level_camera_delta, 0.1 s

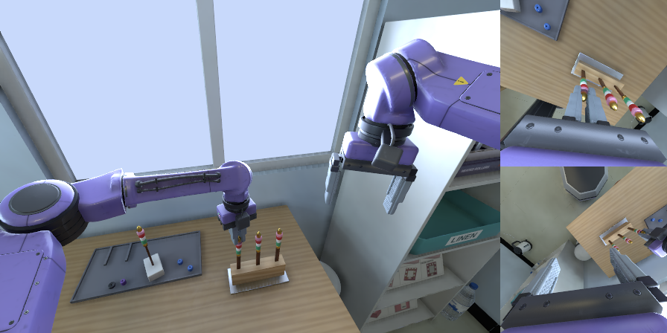R 202 251 301, 0 100 0, -97 0 25, 94. L -35 484 413, 0 100 0, 89 0 46, 13. Base. Camera 699, 0 51 86, 100 0 0

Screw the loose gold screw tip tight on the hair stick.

R500500500 L500500500500572500487 B500500500
